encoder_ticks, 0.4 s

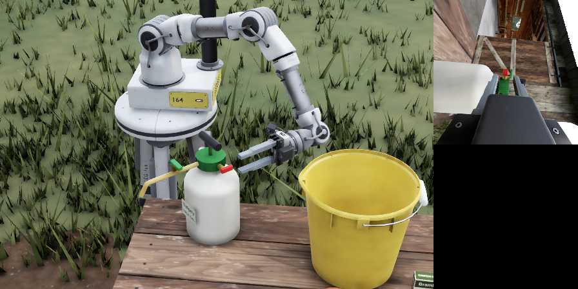R joints -68 69 -12 78 -65 93 55, 462 306 933, 66 -76 0, 0 0 100, 34. Torso joints 275. Camera 1863 455 1888, -83 -13 -54, -14 99 -3
1277,2828,1908,2935,1305,3110,2668,34,275

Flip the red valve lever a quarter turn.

1283,2826,1903,2946,1299,3101,2673,31,275
